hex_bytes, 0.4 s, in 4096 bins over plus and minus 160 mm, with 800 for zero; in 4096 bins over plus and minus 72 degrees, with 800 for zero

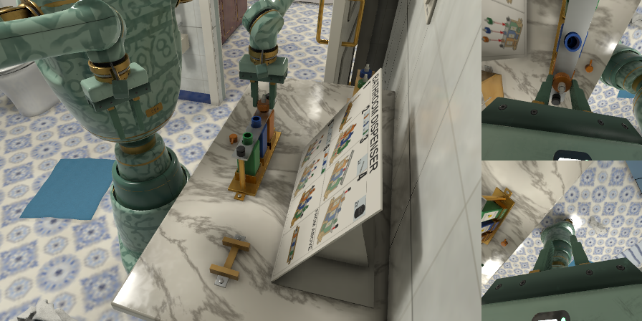R -246 417 583, 0 100 0, -78 0 -63, 33. L 39 496 787, 1 100 -1, -95 1 31, 33. Base. Camera 638, -3 66 75, 100 4 0

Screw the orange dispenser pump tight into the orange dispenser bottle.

800800800800800800B3F7FB8048067F380ED86FEC800800800
